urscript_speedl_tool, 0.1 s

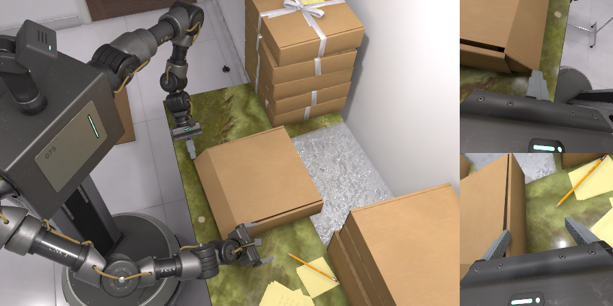R 75 1408 591, 61 67 43, 42 19 -89, 110. L -168 1441 958, 23 71 -66, -95 0 -32, 0. Camera 1491, -2 83 56, 100 2 0

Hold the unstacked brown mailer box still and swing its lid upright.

speedl(in_tool([0.000, 0.000, 0.000, 0.00, 0.00, 0.00]), a=5) # right
rq_move(0) # right
speedl(in_tool([0.010, 0.009, -0.007, 0.00, 0.00, 0.00]), a=5) # left
rq_move(254) # left
